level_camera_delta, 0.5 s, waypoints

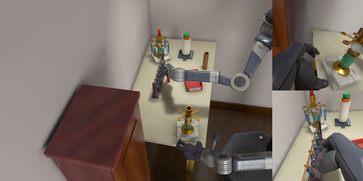R 29 1113 1157, -63 73 27, 40 0 92, 9, tips 15 30 124, 15 63 125, 6 44 74, -10 40 66, -21 39 60. L 143 1143 682, 0 64 77, 99 9 -7, 76, tips 15 -1 125, 24 -92 126, 6 -92 125, -10 -40 66, -21 -39 60. Base. Camera 1215, -8 73 68, 99 11 0

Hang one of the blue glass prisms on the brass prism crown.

R491510504500500500501t500500500i500501500m500500500r500500500l501500500 L500500500500500500501t500500500i500501500m500500500r500500500l500500500 B500500500
